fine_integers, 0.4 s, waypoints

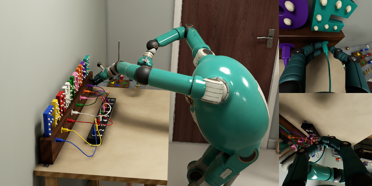R 456 -175 968, 28 67 -69, -96 12 -27, 0, tips 0 -8 144, 12 -3 142, -12 13 146. L 718 -208 945, 72 -46 -51, -32 -88 34, 20, tips 0 19 145, 12 -16 146, -12 -20 147. Base. Camera 287 1865 1744, 7 -92 -39, -100 -9 3
45571,-17512,96824,-16588,16893,3953,0,0,-756,14448,1151,-335,14173,-1152,1256,14638,71759,-20790,94464,23831,-1935,11988,1981,0,1925,14528,1152,-1560,14582,-1151,-1973,14689,0,0,0

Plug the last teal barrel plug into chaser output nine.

47079,-16757,98271,-16147,17342,3613,0,0,1535,13180,1152,-1499,13405,-1151,-2028,12648,71332,-20428,96040,23835,-1925,11993,2237,0,1934,14509,1151,-2060,14682,-1151,-1864,14660,3,3,2
